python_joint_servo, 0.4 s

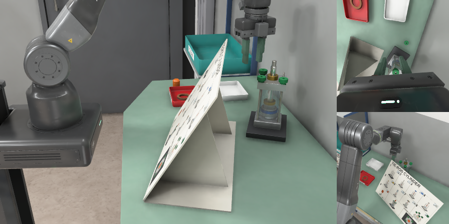R joints -16 44 65 0 72 88, 643 96 193, 0 0 -100, 95 31 0, 36. Torso joints 502. Base. Camera 373 -956 531, 1 90 -44, 100 -2 -2
arm.servo_j([-0.274, 0.759, 1.133, -0.002, 1.249, 1.530])
arm.gripper.move(0.036)
torso.move(0.502)
base.move(0.000, 0.000, 0.000)

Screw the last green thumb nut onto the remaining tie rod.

arm.servo_j([-0.306, 0.931, 1.014, 0.002, 1.190, 0.705])
